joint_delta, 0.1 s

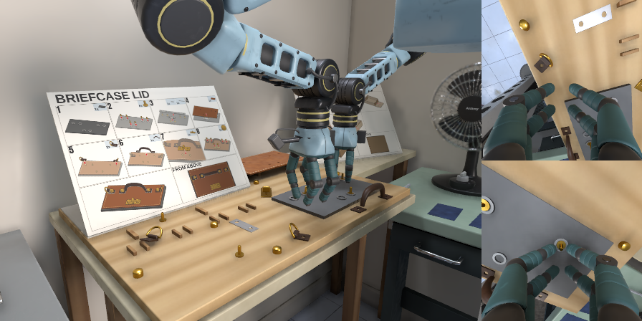R joints 64 35 -110 114 -126 70 -31, 311 -93 49, 0 0 -100, 50 -87 0, 14, tips 19 -15 131, 19 14 131, -19 12 130, -19 -12 130. L joints 55 56 -107 137 -138 76 72, 229 155 85, 0 0 -100, 95 -31 0, 19, tips 19 18 131, 19 -18 131, -19 -17 131, -19 18 131. Torso joints 835. Base. Camera -135 660 314, 72 -64 -26, -67 -75 -1

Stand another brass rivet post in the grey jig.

R515531515533517517524507t500496500i500505499m500505501r500494501 L481660513500503413530501t500500500i500499500m500500500r500500500 B500500500
